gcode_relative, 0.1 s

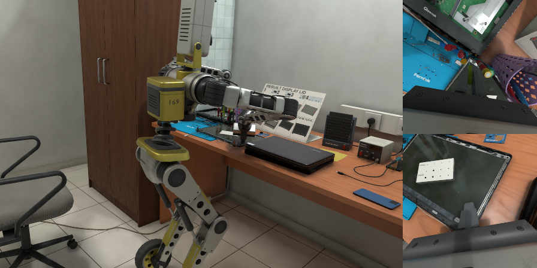R 407 46 772, 38 51 -78, 79 -61 -2, 0. L 499 374 866, 3 2 -100, 57 -82 0, 10. Base. Camera -671 -1324 1320, 49 82 -29, 86 -50 4

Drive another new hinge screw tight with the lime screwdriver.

T2 G91 G1 X0.0 Y0.0 Z0.0 A0.0 B0.0 C0.0 S0.2
